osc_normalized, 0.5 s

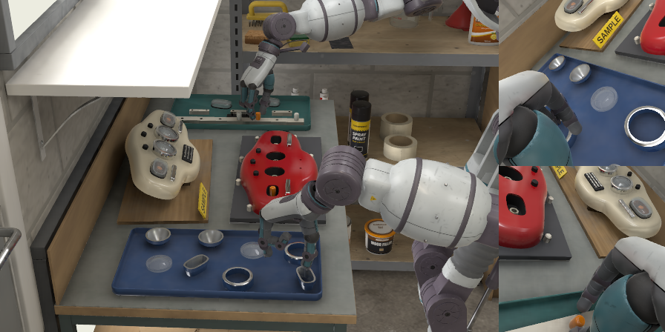R 553 -363 43, 0 0 -100, 64 77 0, 11, tips 21 36 153, 23 80 155, 8 54 93. L 457 386 68, -1 0 -100, -90 43 1, 41, tips 22 -16 153, 21 -100 155, 8 -54 93. Base. Camera 451 1592 925, 6 -88 -48, -100 -6 -1

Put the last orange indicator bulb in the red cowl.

[-0.002, -0.001, -0.004, 0.000, 0.000, 0.000, 0.97, 0.002, 0.040, 0.000, 0.005, -0.043, 0.000, 0.000, 0.000, 0.000, 0.000, 0.000, 0.000, 0.000, 0.000, 0.000, 0.30, 0.000, 0.000, 0.000, 0.000, 0.000, 0.000, 0.000, 0.000, 0.000, 0.000, 0.000, 0.000]
